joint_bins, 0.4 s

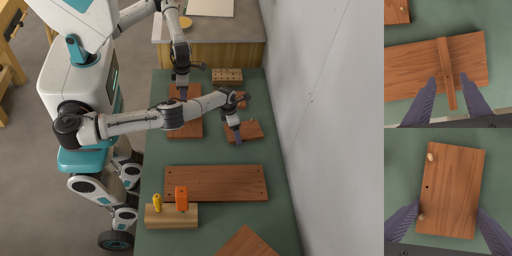R joints 89 -10 -124 42 -74 56 -138, 618 35 16, 24 5 -97, 18 -98 0, 101. L joints 104 36 -104 116 -83 80 76, 389 122 142, 1 -1 -100, -3 -100 1, 45. Torso joints 367. Base. Camera 420 -864 1180, 0 62 -78, 100 -1 -1

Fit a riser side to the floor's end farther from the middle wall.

142 140 136 144 137 134 154 183 123 140 141 125 133 123 41 89 128 128 128 128
